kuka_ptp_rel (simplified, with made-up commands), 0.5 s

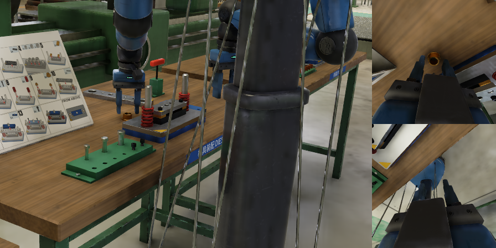R joints -19 -27 129 0 -103 15, 258 -155 144, 0 0 -100, 7 -100 0, 45. L joints -23 24 55 0 -78 6, 523 23 34, 0 0 -100, -31 -95 0, 45. Torso joints 831. Base. Camera -1002 712 529, 82 -49 -30, -49 -87 7

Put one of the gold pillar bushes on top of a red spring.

R: GRIP(45.5)
L: PTP_REL {A1 -0.05, A2 1.24, A3 -4.56, A4 0.00, A5 3.32, A6 0.04}
